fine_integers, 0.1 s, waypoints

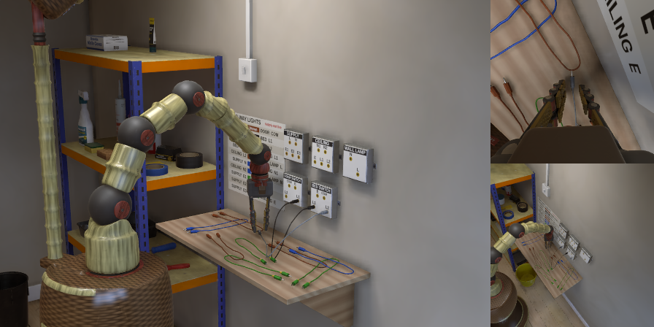R 687 -104 39, 3 2 -100, 67 -74 1, 29. Base. Camera -1266 -1382 854, 80 55 -24, 57 -82 0
68743,-10353,3917,-29293,-11203,-457,2944,0,0,0

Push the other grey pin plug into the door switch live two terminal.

68689,-10504,2113,-29396,-11007,-505,1752,51,-103,0
